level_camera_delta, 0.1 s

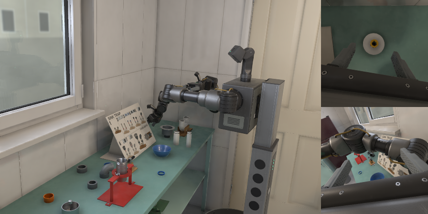R 189 391 2013, -77 7 -64, -63 9 77, 110. L -47 710 2145, -42 84 35, 64 0 77, 80. Camera 779, 1 25 97, 100 -5 0

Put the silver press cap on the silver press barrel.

R501506500500500500500 L500506500500500500500
